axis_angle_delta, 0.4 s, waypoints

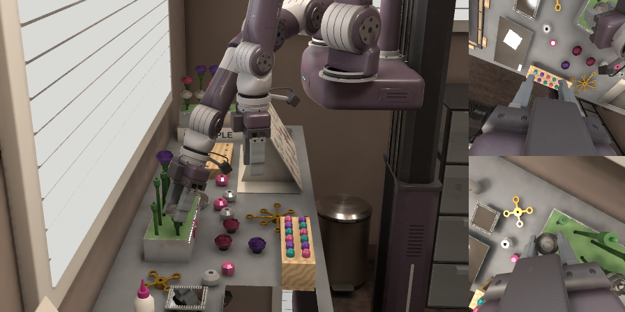R 450 293 119, 31 25 -92, 62 -79 0, 40. L 269 359 269, -1 -1 -100, 25 -97 1, 51. Base. Camera 249 1563 741, 5 -93 -35, -100 -5 0

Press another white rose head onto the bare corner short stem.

right position: 0.0 0.1 -0.6; rotation: 0.71 -0.71 0.04 0.2; gripper: 3.0
left position: 0.0 0.0 0.0
base: 0.0 0.0 0.0
